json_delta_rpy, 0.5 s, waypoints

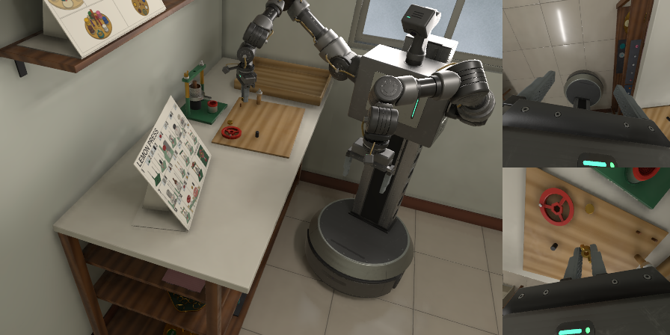R 325 -578 143, 0 1 -100, -53 -85 -1, 16. L 607 102 234, 0 0 -100, 0 -100 0, 110. Base. Camera 1576 372 1001, -64 -46 -62, -61 79 5

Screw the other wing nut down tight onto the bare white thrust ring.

{"right": {"position": {"x": -13.0, "y": -139.8, "z": 58.8}, "rotation": {"roll": -0.4, "pitch": -0.1, "yaw": 34.2}, "grip": 0.00}, "left": {"position": {"x": 0.2, "y": 0.2, "z": 0.0}}, "base": {"forward": -0.1, "left": 0.1, "turn_left": 0.0}}
